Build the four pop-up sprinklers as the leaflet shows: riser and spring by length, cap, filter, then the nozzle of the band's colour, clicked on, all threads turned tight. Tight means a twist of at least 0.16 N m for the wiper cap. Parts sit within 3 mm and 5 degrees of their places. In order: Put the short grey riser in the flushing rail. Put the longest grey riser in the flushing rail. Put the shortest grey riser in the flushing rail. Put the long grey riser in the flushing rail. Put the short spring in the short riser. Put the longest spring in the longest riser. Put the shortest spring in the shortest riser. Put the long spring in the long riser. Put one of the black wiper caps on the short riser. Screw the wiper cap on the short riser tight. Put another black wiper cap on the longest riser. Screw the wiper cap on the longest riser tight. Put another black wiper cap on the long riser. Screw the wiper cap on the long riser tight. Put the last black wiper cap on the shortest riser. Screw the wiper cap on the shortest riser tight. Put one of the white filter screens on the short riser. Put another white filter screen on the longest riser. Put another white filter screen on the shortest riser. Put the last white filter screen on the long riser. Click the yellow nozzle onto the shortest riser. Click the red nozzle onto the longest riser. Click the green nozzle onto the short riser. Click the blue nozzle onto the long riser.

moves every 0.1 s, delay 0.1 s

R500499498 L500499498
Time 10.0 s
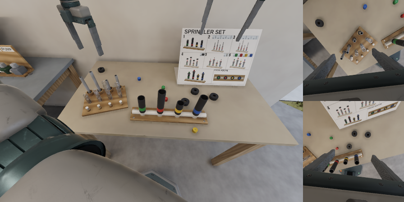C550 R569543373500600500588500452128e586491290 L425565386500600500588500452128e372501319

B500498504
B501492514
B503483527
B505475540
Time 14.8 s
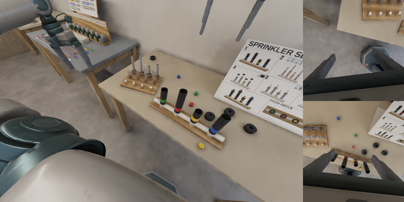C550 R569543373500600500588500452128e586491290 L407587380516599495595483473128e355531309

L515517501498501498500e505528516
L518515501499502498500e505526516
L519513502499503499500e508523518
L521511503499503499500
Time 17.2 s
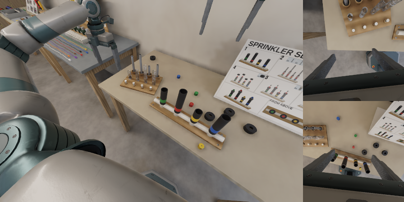C550 R569543372500600500588500452128e586491290 L441589392503600498588497453128e376542339

L504493501502501502500e506494505
L503495500
L502496500
hold
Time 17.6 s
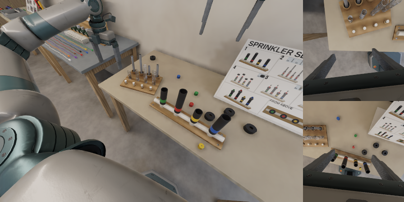C550 R569543372500600500588500452128e586491290 L442588393500600500588499452128e377540341

L500498499
hold
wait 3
L501498497
L501497497
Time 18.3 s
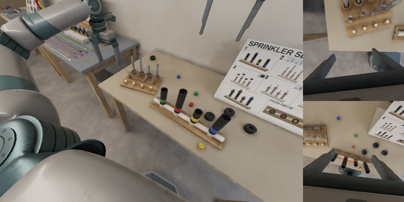C550 R569543372500600500588500452128e586491290 L442587393500600500588499452128e378540341

hold
hold
hold
R511499489500504500500 L512500504
R523498478500509500500 L525501509501500500460
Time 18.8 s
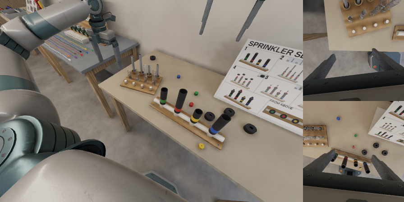C550 R569543372500600500588500452128e586491290 L442587393500600500588499452128e378540341

R539496466500514500500e540483470 L543502516501500501460
R548495458500517500500e546482461 L554502520501500501460
R552494454500519501500e546482457 L561503524500500500460
R553495452500520501500e545485455 L561505525500500500460
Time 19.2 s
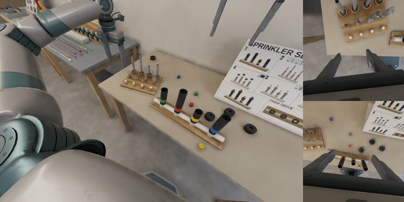C550 R579543363500600500580500440128e598486280 L454588397500600500588500452088e387538348

R553495452500520500500 L561506525501500500460
R553495452500521500500 L560506525e558495528
R553495452500521500500 L561506525e560496525
R554495452499520500500 L561506525501500500481e564496523
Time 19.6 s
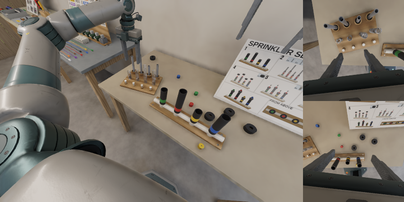C550 R597541348500600501564500423128e613480263 L474590406499600499588500452059e406537359

R554495452499520500500 L562508525
R553495453499520500500e528499457 L561510524
R553496453500520500500e530506457 L558514523
R552495452500520500500e532512459 L553517521
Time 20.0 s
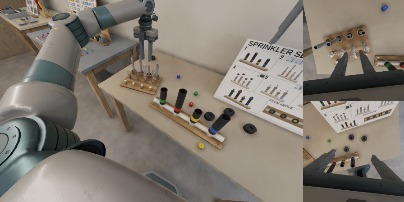C550 R615540332500600500543500410128e624479246 L495593415499600499588500452040e427536366

R552495452500520500500e529513460 L539521516
R551495454499519500500e523511463 L524521510
R543496461499517500500e516507470 L510515505
R531496470499513500500 L502507502
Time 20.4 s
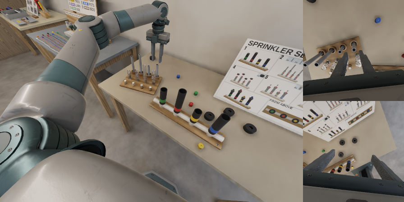C550 R633539316500600501520501402128e634482230 L510600421499600499588501452040e444539369

R518497482 L499502500
hold
R502499498500501499500
hold
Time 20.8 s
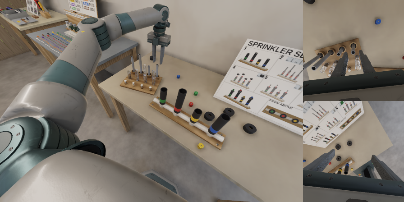C550 R642538308499600500509500400128e637483224 L511602422499600500588501452040e445540369

hold
hold
hold
R499499498 L498499499
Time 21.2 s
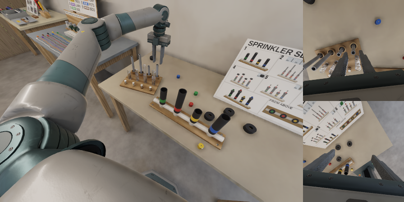C550 R642538308500600500509500400128e637483223 L511602422499600500588501452040e445540369

R498498498 L498499500
hold
hold
hold
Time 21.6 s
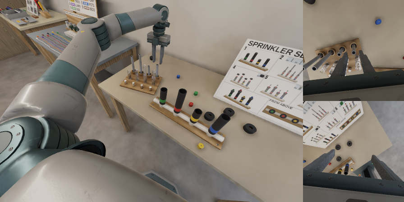C550 R642537308500600500509500400128e637483223 L511602422499600500588501452040e444540369

hold
L499507498
L500515498
L499520499
L500518499
